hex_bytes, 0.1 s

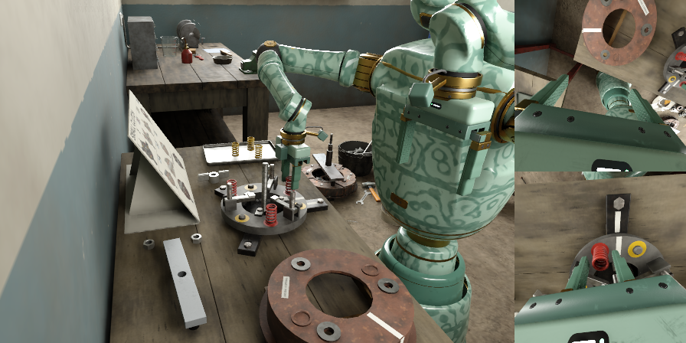R 102 506 972, -1 100 -1, 44 -1 -90, 42. L 278 260 545, 0 100 0, -45 0 89, 110. Base. Camera 582, 1 44 90, 100 -2 0

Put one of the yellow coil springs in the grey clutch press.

80E7ED7608018087E49D4800800800800800800000800800800
